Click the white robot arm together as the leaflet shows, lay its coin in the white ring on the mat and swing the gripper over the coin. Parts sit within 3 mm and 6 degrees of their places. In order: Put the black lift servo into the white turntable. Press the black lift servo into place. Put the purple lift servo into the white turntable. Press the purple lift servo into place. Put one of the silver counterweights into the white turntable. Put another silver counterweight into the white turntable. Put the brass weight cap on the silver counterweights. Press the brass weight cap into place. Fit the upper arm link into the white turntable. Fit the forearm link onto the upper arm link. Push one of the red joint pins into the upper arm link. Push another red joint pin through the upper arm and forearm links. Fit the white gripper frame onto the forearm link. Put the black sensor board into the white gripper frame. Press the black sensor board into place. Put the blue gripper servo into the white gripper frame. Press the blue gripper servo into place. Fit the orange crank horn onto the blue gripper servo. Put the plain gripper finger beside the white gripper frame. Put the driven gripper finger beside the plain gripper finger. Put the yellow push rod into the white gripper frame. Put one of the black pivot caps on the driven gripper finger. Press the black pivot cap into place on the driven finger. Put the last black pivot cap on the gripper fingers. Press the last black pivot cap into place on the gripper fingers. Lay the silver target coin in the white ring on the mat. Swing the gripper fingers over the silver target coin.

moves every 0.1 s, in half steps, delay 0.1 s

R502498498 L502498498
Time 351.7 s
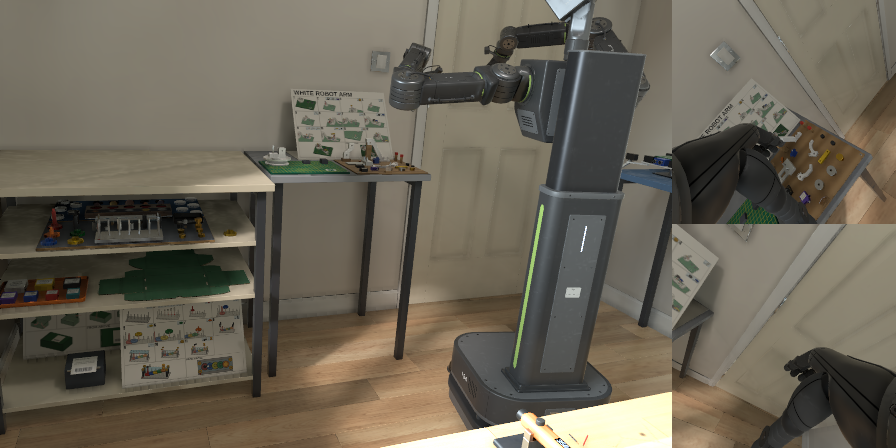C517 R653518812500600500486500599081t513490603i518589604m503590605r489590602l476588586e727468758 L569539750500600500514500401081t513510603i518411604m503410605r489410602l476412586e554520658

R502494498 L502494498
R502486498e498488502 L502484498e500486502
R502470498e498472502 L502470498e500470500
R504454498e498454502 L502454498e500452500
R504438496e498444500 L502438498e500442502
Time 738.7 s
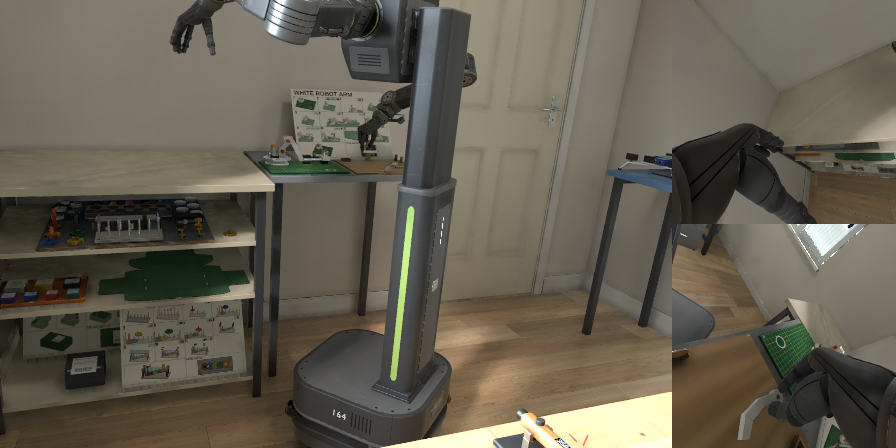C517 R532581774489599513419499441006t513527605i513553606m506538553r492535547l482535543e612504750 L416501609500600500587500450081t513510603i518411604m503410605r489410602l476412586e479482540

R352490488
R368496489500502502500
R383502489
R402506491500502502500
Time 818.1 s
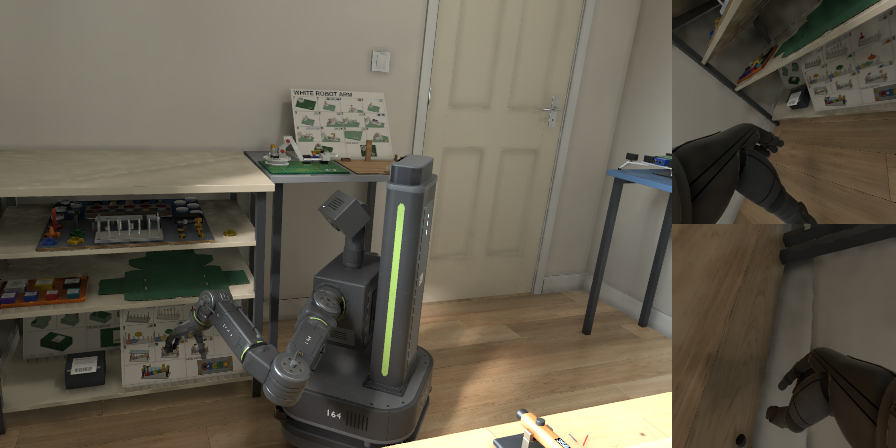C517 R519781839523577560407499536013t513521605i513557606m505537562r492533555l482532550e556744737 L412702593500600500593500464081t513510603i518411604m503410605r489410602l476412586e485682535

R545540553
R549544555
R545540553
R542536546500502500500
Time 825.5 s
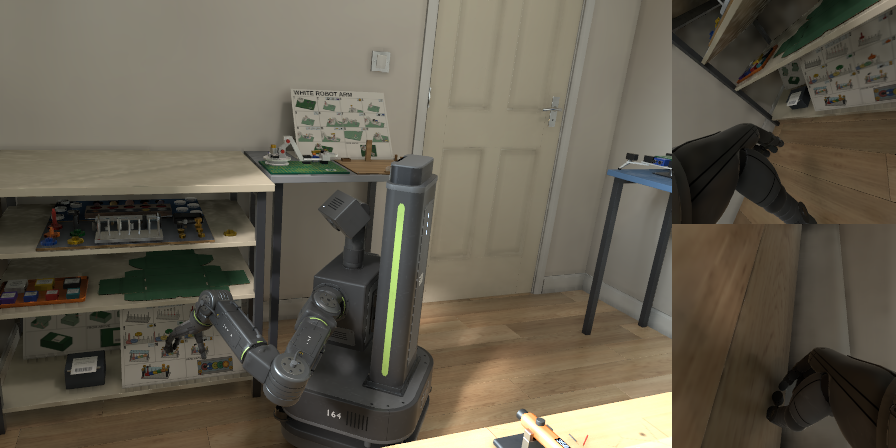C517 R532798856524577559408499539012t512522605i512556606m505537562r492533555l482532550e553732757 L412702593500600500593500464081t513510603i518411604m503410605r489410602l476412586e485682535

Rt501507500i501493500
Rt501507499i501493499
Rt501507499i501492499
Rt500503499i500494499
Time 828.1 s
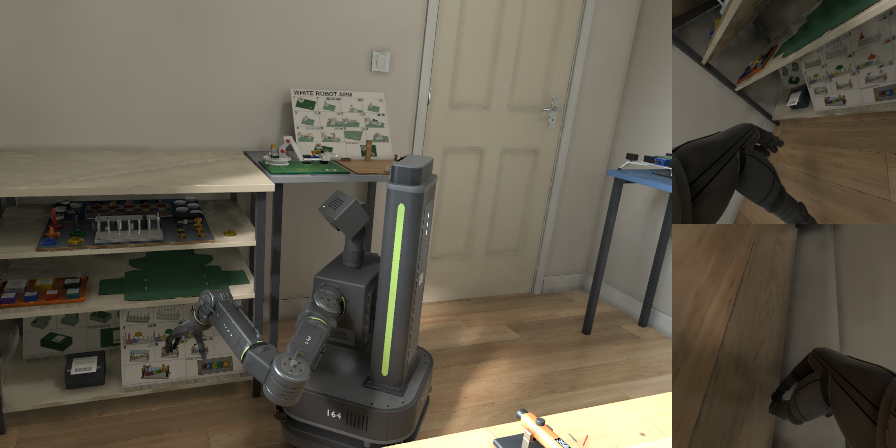C517 R530793854523577559408499538003t512528605i513549606m505537556r491535550l482534545e556734752 L412701593500600500593500464081t513510603i518411604m503410605r489410602l476412586e485682535

R445444443
R451448447t501508498i501491498e487536443
R458454454t501509498i501491497m500500499r500500499e484528452
R467464465i502490497l501500499
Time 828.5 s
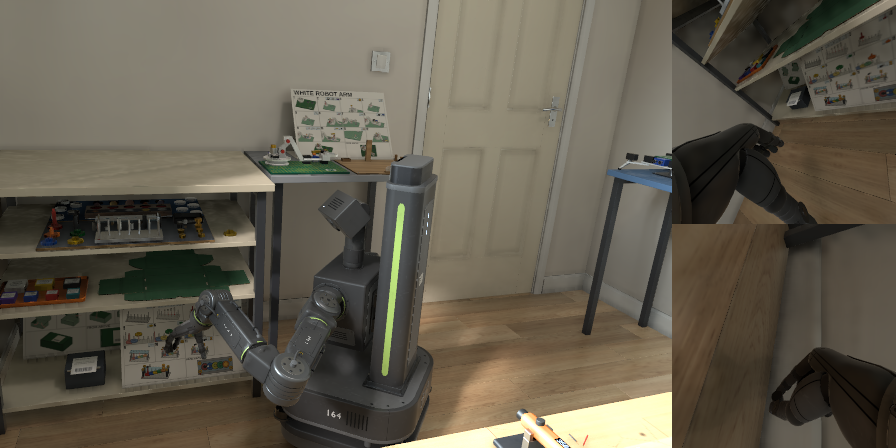C517 R521785845523577559408499538003t512528605i513550606m505537557r491535551l482534546e557740743 L412702593500600500593500464081t513510603i518411604m503410605r489410602l476412586e485682535

R476474474i502490496m500500498r500500498
R485484485t502510497
Rt502508498i501493498
Rt501507498i500494499m500500501r500500501
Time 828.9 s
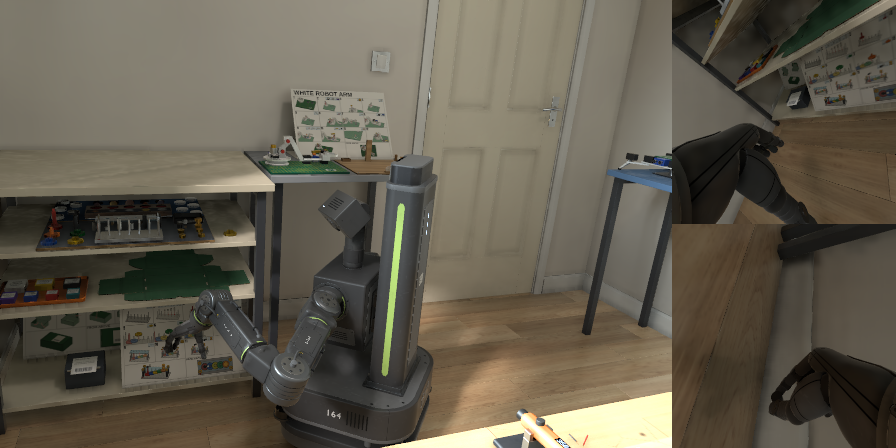C517 R517781840524577559408498539003t512528605i514548606m505537555r492535549l482534545e555743738 L412702593500600500593500464081t513510603i518411604m503410605r489410602l476412586e485682535

Rl500500501
Ri501493498
Rm500499501
hold
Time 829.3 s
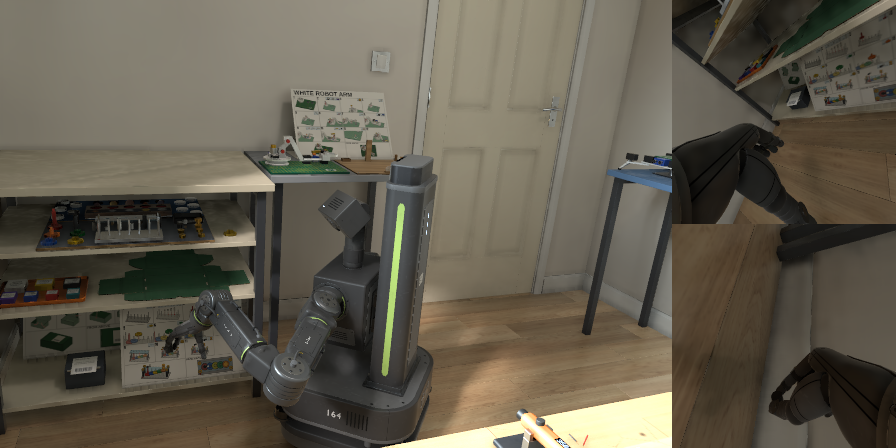C517 R516780840523577559408498539003t513528605i513550607m505537556r492535550l482534545e555743738 L412702593500600500593500464081t513510603i518411604m503410605r489410602l476412586e485682535

hold
hold
B498504499
B494511497
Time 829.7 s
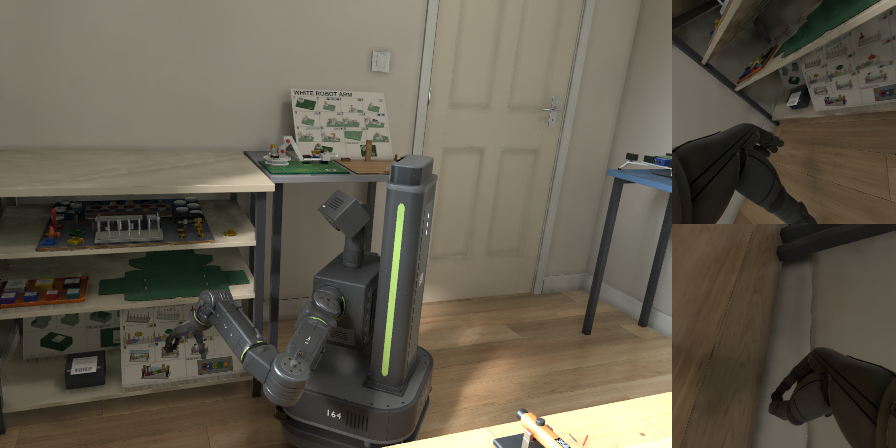C517 R516780840523577559408498539002t512528605i513549606m505537557r492535550l482534546e555743738 L412702593500600500593500464081t513510603i518411604m503410605r489410602l476412586e485682535

B490520494
B486528491
B482536489
B478542487
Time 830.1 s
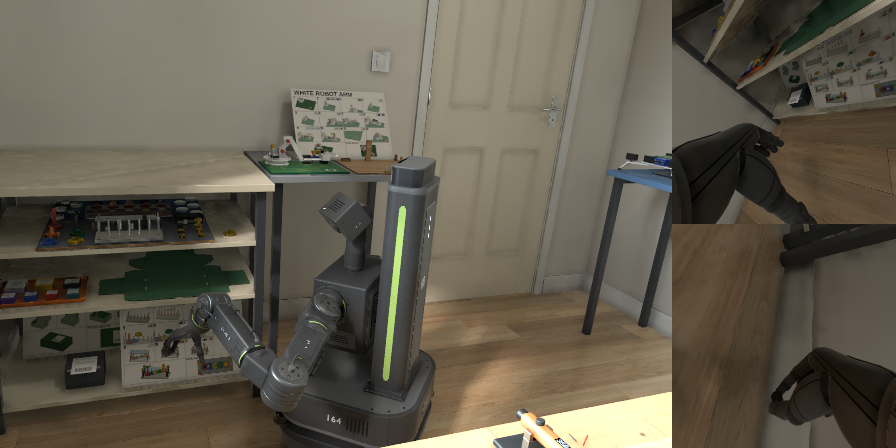C517 R520781832524577559408498540002t512528605i513549606m505537557r492535550l482534546e557743730 L412701587500600500593500462081t513510603i518411604m503410605r489410602l476412586e484682527

B475549485
B473554484
B471558482
B470561481
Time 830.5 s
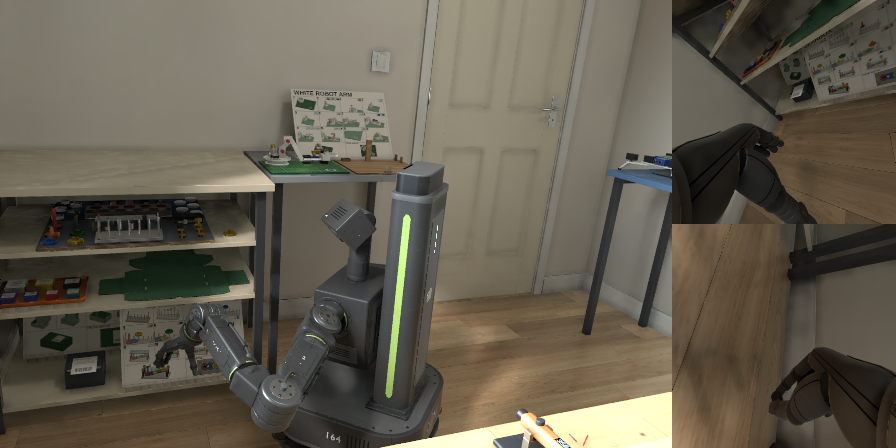C517 R530780810527577558410498544002t512528605i513549606m505537557r492535550l482534546e562743707 L411701570500600500591500459081t513510603i518411604m503410605r489410602l476412586e481682508

B469564481
B468566481
B467565480
B468564480
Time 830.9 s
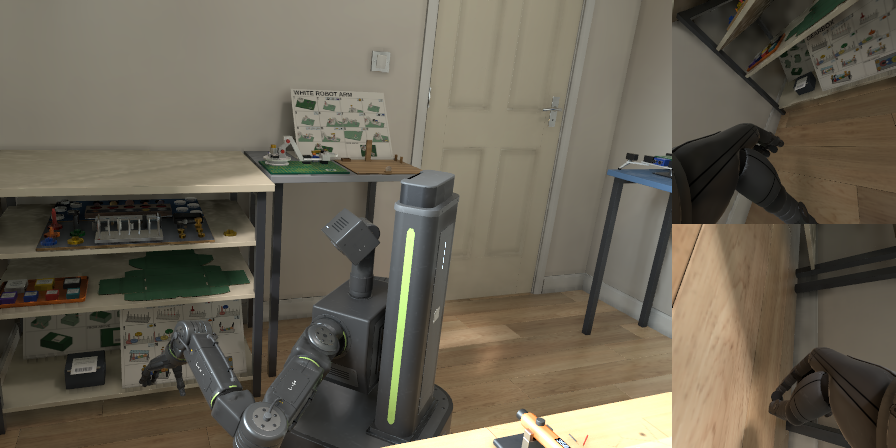C517 R541780781530577556413498549002t512528605i513549606m505537557r492535550l482534546e568743676 L409702548500600500589500454081t513510603i518411604m503410605r489410602l476412586e475682482

B470561481
B471558483
B473553484
B476548485
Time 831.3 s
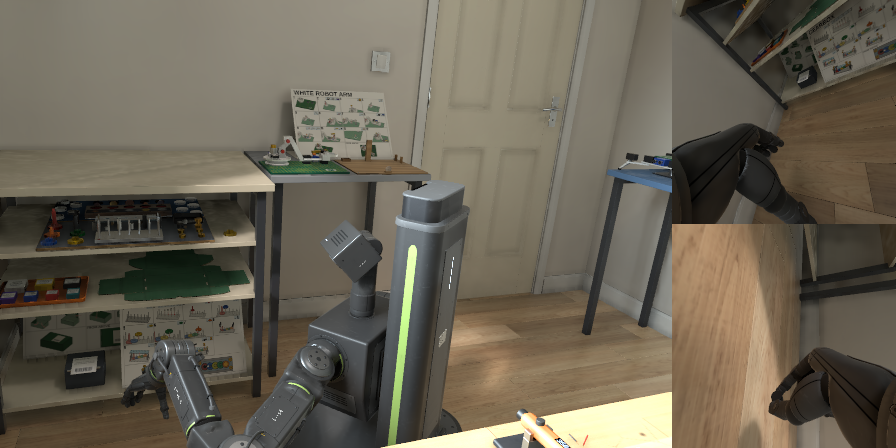C517 R550780752533577555415498553002t512528605i513549606m505537557r492535550l482534546e571743646 L406702526500600500586500449081t513510603i518411604m503410605r489410602l476412586e468682457

B479542487
B482535489
B486527492
B491519494
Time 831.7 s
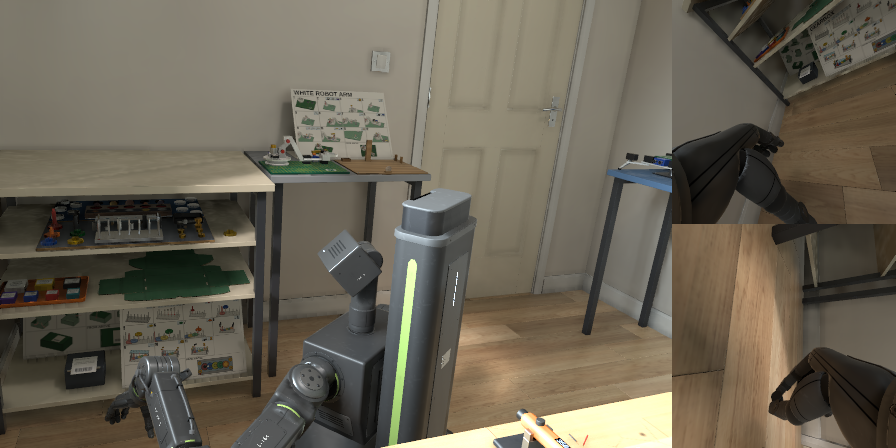C517 R556780731535577553418498557002t512528605i513549606m505537557r492535550l482534546e573743624 L403702511500600500584500445081t513510603i518411604m503410605r489410602l476412586e462682439

B495511497
hold
hold
hold
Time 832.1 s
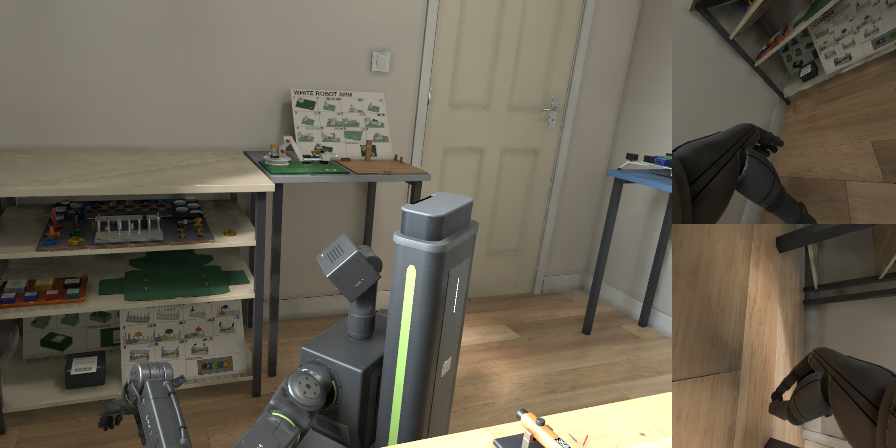C517 R557780725536577553418498558002t512528605i513549606m505537557r492535550l482534546e573743618 L402702506500600500583500445081t513510603i518411604m503410605r489410602l476412586e461682434

hold
hold
R500496500 L500496500
R500490500e500492500 L500490500e500492500
R500482500e500482500 L500482500e500482500
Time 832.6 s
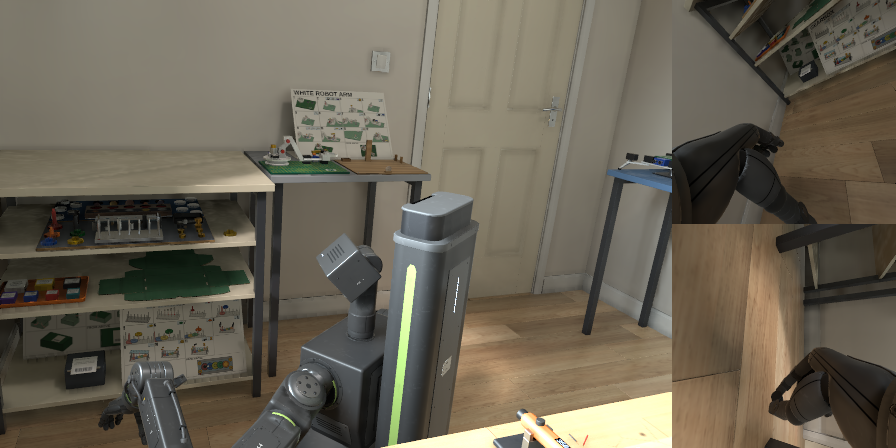C517 R557780725536577553418498558002t512528605i513549606m505537557r492535550l482534546e573743618 L402701507500600500583500445081t513510603i518411604m503410605r489410602l476412586e461682434

R500474500e500472500 L502474500e500472500
R500466500e500464500 L502466500e502464500
R500458500e500456500 L502456500e500456500
R500448500e500450500 L500446498e500450500
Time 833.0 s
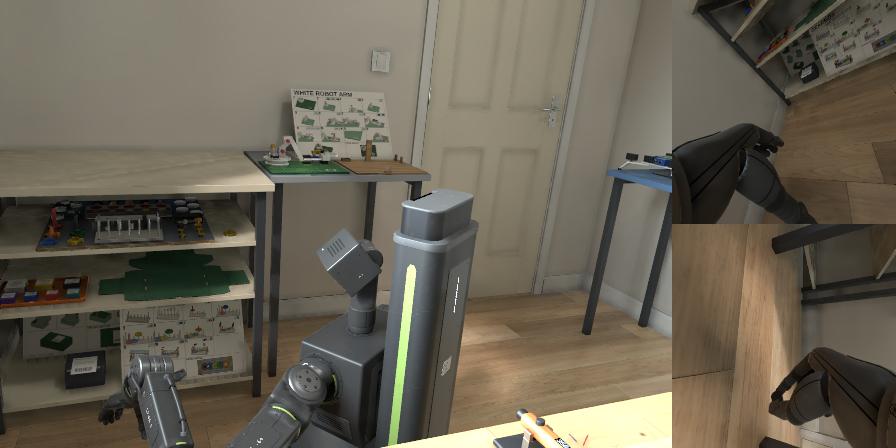C517 R557776725536577553418498558002t512528605i513549606m505537557r492535550l482534546e573740618 L402697507500600500583500445081t513510603i518411604m503410605r489410602l476412586e461678434

R500440500e500446500 L500438498e498446500
R500432500e502444500 L500432500e496442502
R500432500e502442500 L500432500e496442502
R500434500e502442500 L500436500e498442502
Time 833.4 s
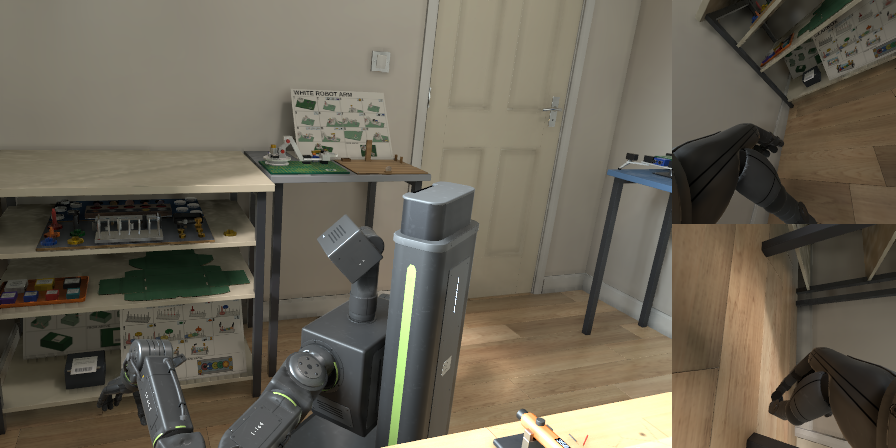C517 R557767725536577553418498558002t512528605i513549606m505537557r492535550l482534546e573732618 L402688507500600500583500445081t513510603i518411604m503410605r489410602l476412586e460670434

R502440500e500442500 L502440500e500442500
R502442500e500442500 L502442500e500442500
R500444500e500442500 L502442500e500442500
R500442500e500442500 L500442500e500442500
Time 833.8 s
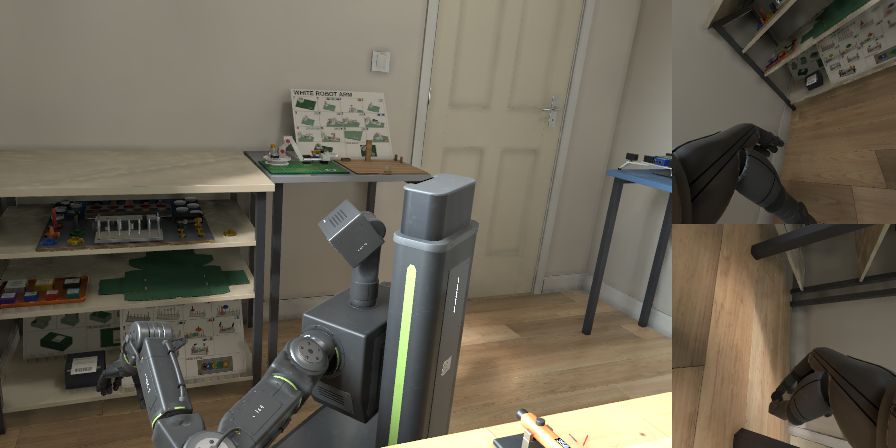C517 R558757725536577553418498558002t512528605i513549606m505537557r492535550l482534546e573723618 L402678507500600500583500445081t513510603i518411604m503410605r489410602l476412586e460661434

R500440500e500442500 L500440500e500442500
R500442500e500442500 L500442500e500442500
R500440500e500442500 L502440498e500442500
R500442500e500442500 L502442498e500442500
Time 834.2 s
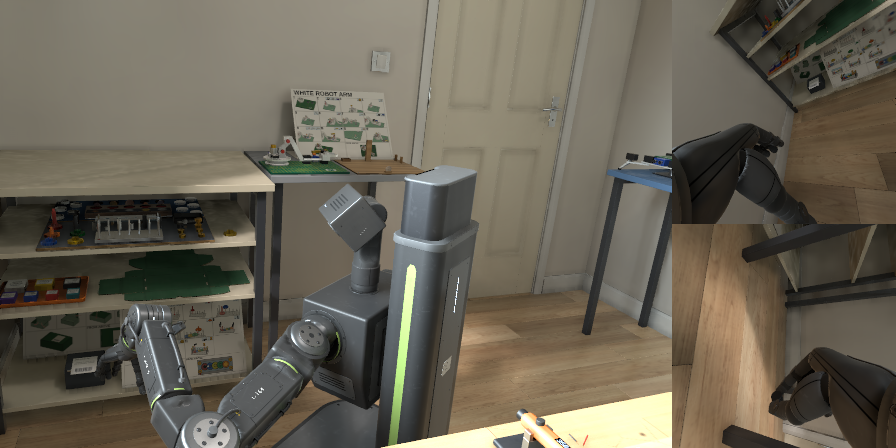C517 R557748725536577553418498558002t512528605i513549606m505537557r492535550l482534546e573714618 L402669507500600500583500445081t513510603i518411604m503410605r489410602l476412586e460652434

R500442500e500442500 L502442498e502442500
R500442500e500442500 L500440500e500442500
R500442498e500442500 L500440500e500442500
R500442498e500442500 L500442500e500442500
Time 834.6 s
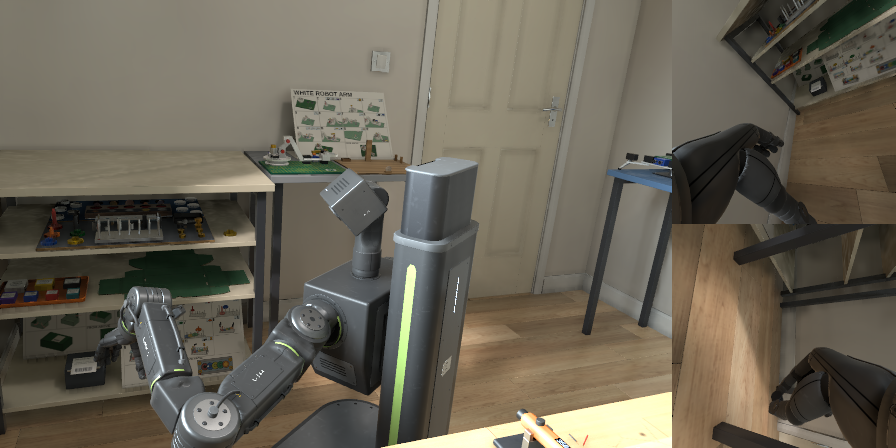C517 R557739726536577553418498558002t512528605i513549606m505537557r492535550l482534546e573705618 L402660507500600500583500445081t513510603i518411604m503410605r489410602l476412586e460643434

R502444498e500442500 L502444500e500442500
R502440500e500442500 L502440500e500442500
R502440500e500442500 L502440500e500442500
R500440500e500442500 L500440500e500442500
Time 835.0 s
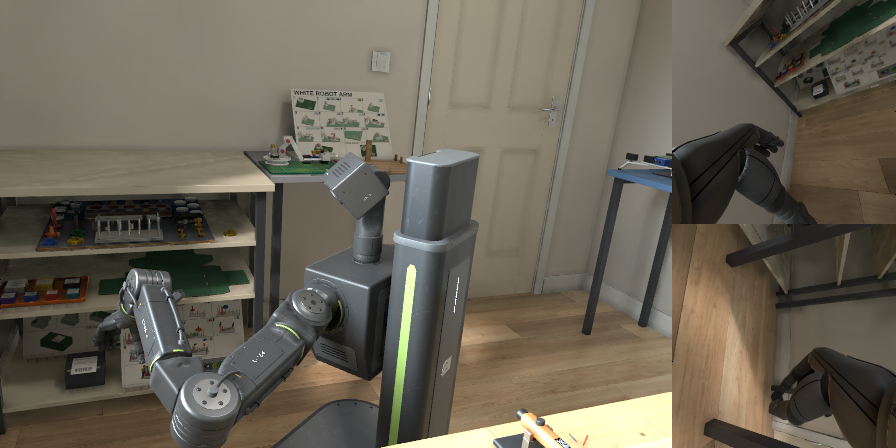C517 R558730725536577553418498558002t512528605i513549606m505537557r492535550l482534546e573696618 L402651507500600500583500445081t513510603i518411604m503410605r489410602l476412586e460634434

R500442500e500442500 L500442500e500442500
R500444500e500442500 L500444500e500442500
R500442500e500442500 L502442498e500442500
R500442500e500442500 L502442498e500442500
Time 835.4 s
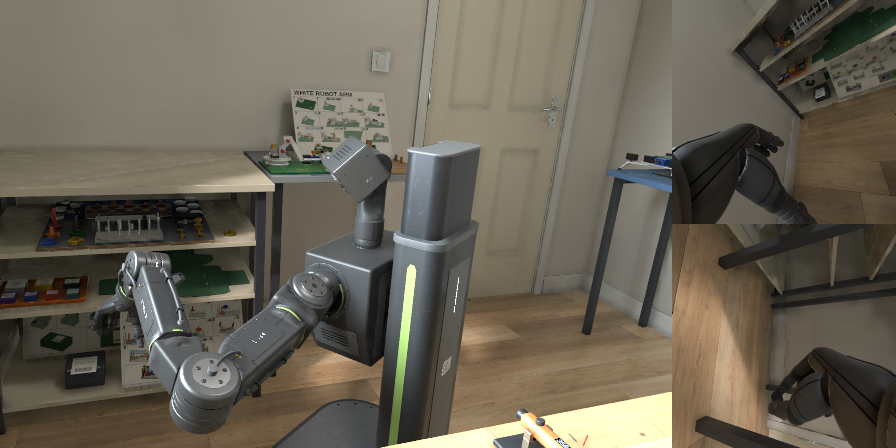C517 R557721725536577553418498558002t512528605i513549606m505537557r492535550l482534546e573687618 L402642507500600500583500445081t513510603i518411604m503410605r489410602l476412586e460625434

R500440500e500442500 L502440498e500442500
R500442500e500442500 L500442500e500442500
R500442500e500442500 L500440500e500442500
R500442500e500442500 L500440500e500442500
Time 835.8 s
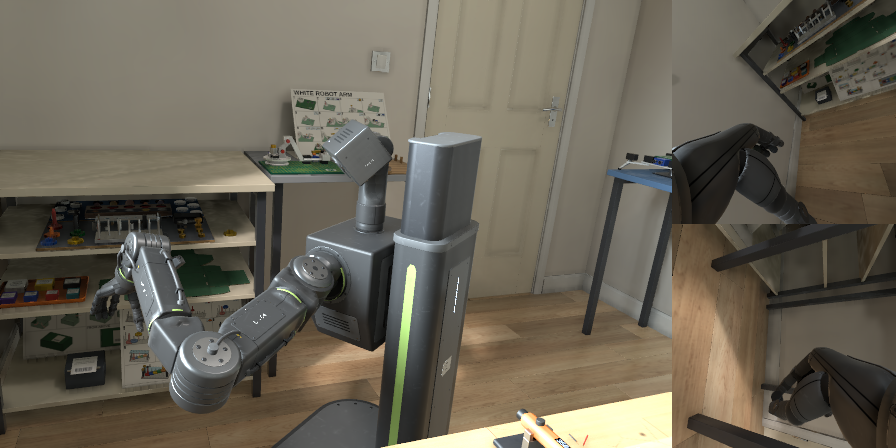C517 R557712725536577553418498558002t512528605i513549606m505537557r492535550l482534546e573678618 L402633507500600500583500445081t513510603i518411604m503410605r489410602l476412586e460616434

R502442500e500442500 L502440500e500442500
R502442500e500442500 L502442500e500442500
R502442500e500442500 L502444500e500442500
R500442500e500442500 L500442498e500442500
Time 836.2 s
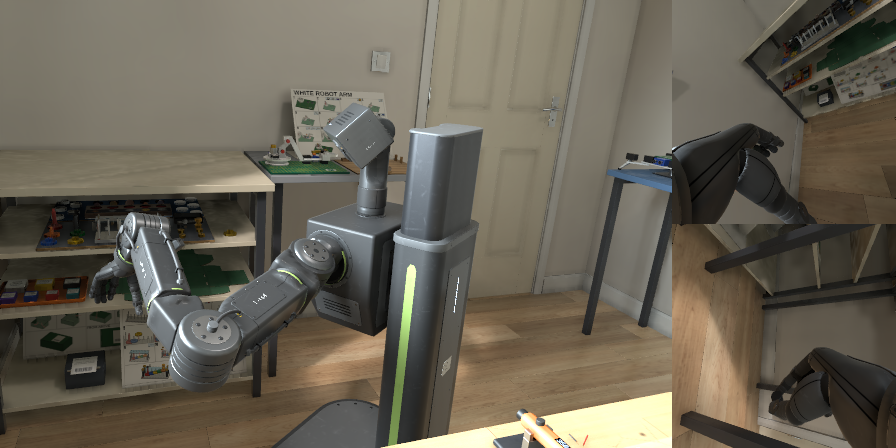C517 R557703725536577553418498558002t512528605i513549606m505537557r492535550l482534546e573669618 L402624507500600500583500445081t513510603i518411604m503410605r489410602l476412586e460607434

R500442500e500442500 L500442498e500442500
R500440500e500442500 L500440498e500442500
R500442500e500442500 L502440500e500442500
R500442498e500442500 L502440500e500442500
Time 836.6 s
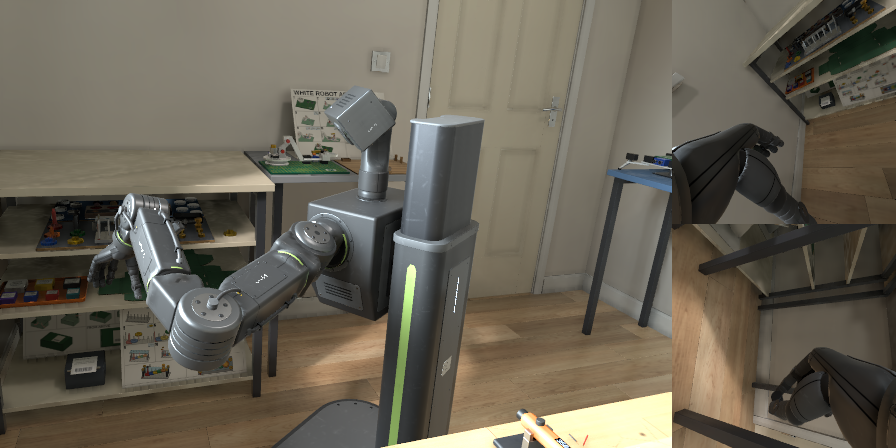C517 R557694726536577553418498558002t512528605i513549606m505537557r492535550l482534546e573660618 L402616507500600500583500445081t513510603i518411604m503410605r489410602l476412586e460598434

R500442498e500442500 L502442500e500442500
R502446498e498442500 L502446500e502442500
R502450500e498442500 L502452500e504444498
R502460500e498448500 L502460500e504450498
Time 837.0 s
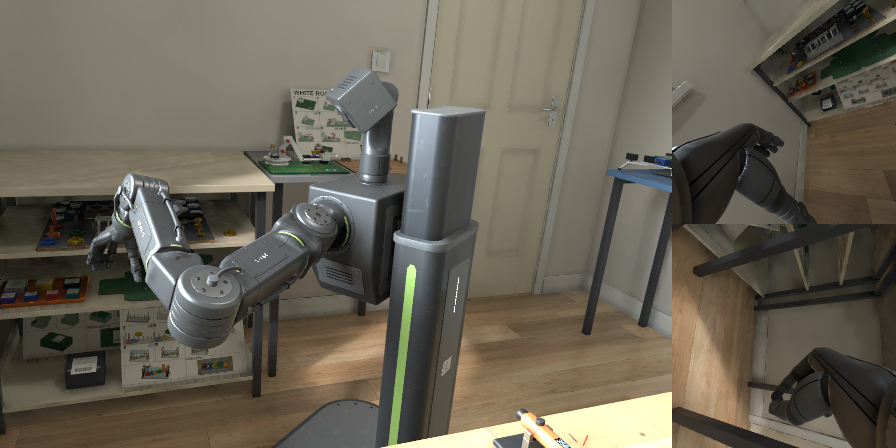C517 R557686725536577553418498558002t512528605i513549606m505537557r492535550l482534546e573651618 L402607507500600500583500445081t513510603i518411604m503410605r489410602l476412586e460589434

R500468500e498460500 L500468498e502462498
R500478500e500474500 L500476498e502474500
R500486500
hold
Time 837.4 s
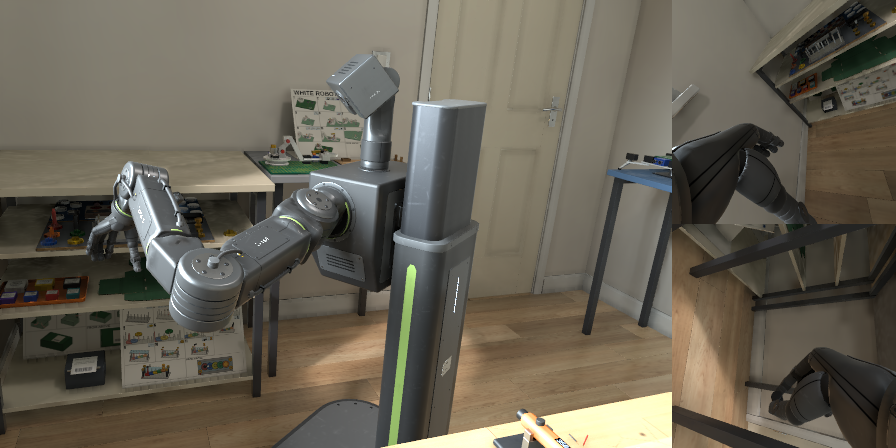C517 R557681725536577553418498558002t512528605i513549606m505537557r492535550l482534546e573644618 L402602507500600500583500445081t513510603i518411604m503410605r489410602l476412586e461583434

hold
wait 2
R502496500 L502496500
R502492500 L502492500
R502486500e500488500 L502486500e500488500
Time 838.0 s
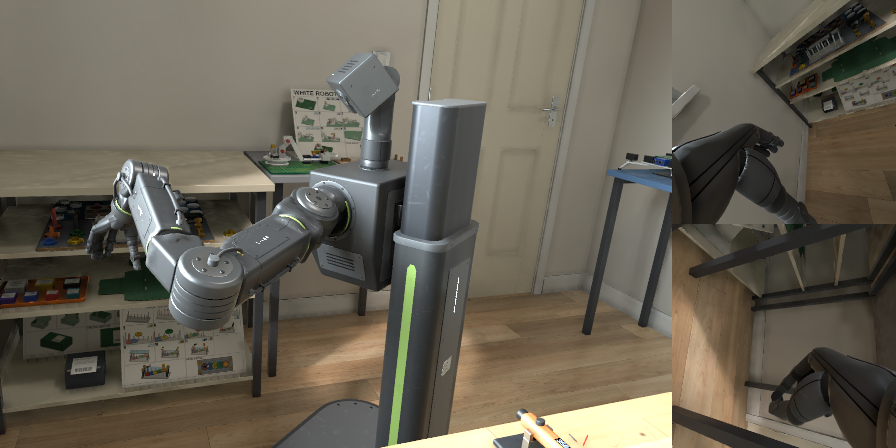C517 R557680725536577553418498558002t512528605i513549606m505537557r492535550l482534546e573643618 L402602507500600500583500445081t513510603i518411604m503410605r489410602l476412586e461582434

R500478500e498478500 L502478500e500478500
R500468500e498466500 L500468500e500466500
R500460498e498460500 L500460498e500458500
R500452498e500452500 L500452498e500452500
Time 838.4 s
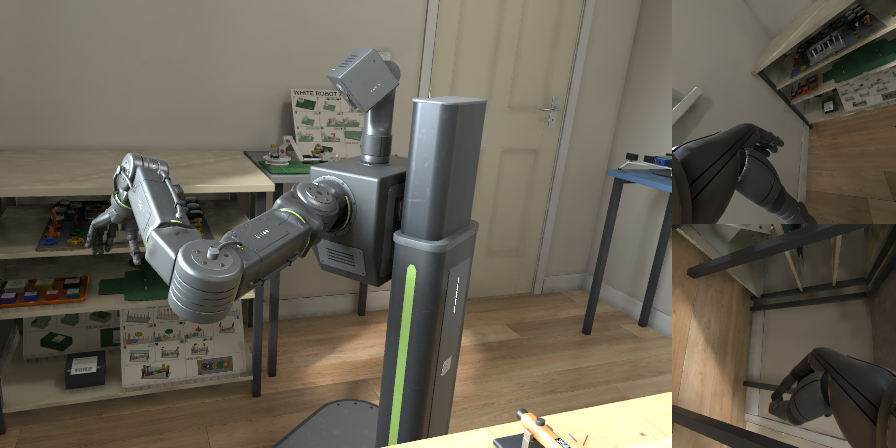C517 R557677726536577553418498558002t512528605i513549606m505537557r492535550l482534546e573641618 L402598507500600500583500445081t513510603i518411604m503410605r489410602l476412586e461579434

R502444498e500446500 L502444498e500446500
R502436500e502442500 L502434500e498442500
R502430500e502442500 L502430500e496440502
R500432500e502442500 L502432500e496442502
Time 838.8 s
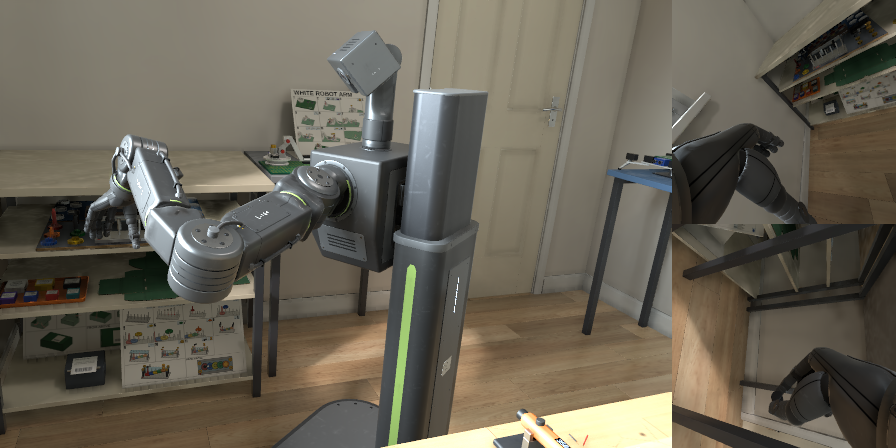C517 R557668725536577553418498558002t512528605i513549606m505537557r492535550l482534546e573633618 L402589507500600500583500445081t513510603i518411604m503410605r489410602l476412586e461571434

R500436500e500442500 L502436500e498442500
R500438500e500442500 L502438500e498442500
R500440500e500442500 L502440500e500442500
R502444500e500442500 L502442498e500442500
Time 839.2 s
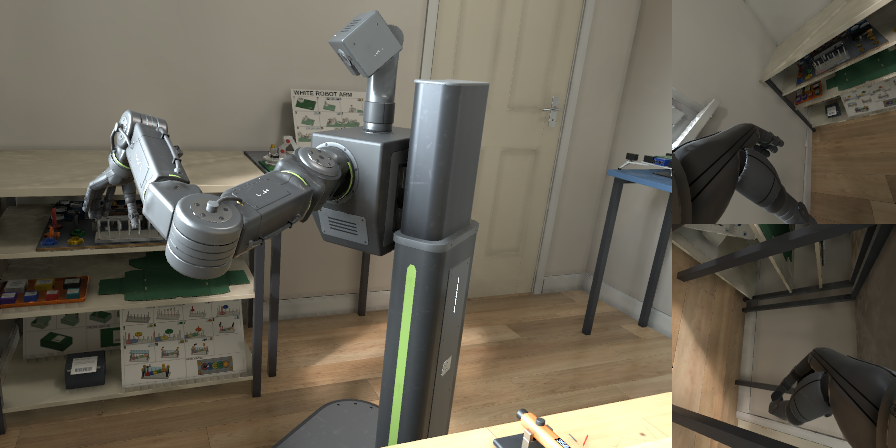C517 R557658725536577553418498558002t512528605i513549606m505537557r492535550l482534546e573624618 L402579507500600500583500445081t513510603i518411604m503410605r489410602l476412586e460562434

R502444500e500442500 L502442498e500442500
R502442498e500442500 L502440498e500442500
R500442498e500442500 L502442500e500442500
R500440498e500442500 L500440500e500442500
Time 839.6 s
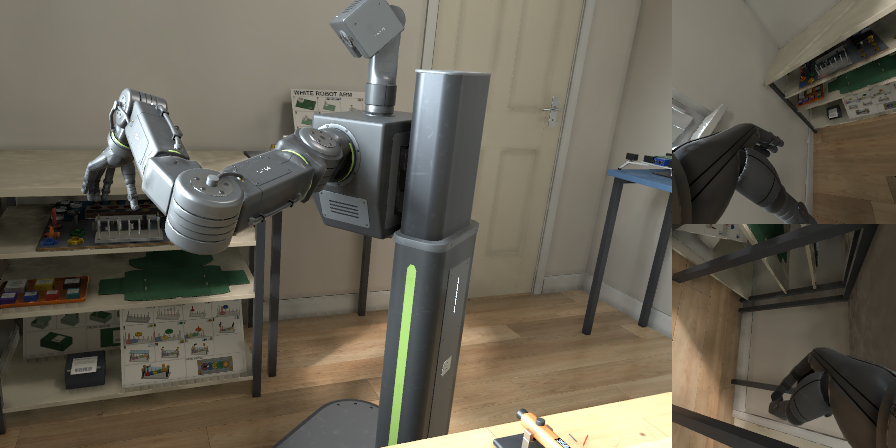C517 R557649725536577553418498558002t512528605i513549606m505537557r492535550l482534546e573615618 L402570507500600500583500445081t513510603i518411604m503410605r489410602l476412586e460553434

R500442500e500442500 L500442500e500442500
R502442500e500442500 L500442500e500442500
R502440500e500442500 L502440498e500442500
R502440500e500442500 L502440498e500442500
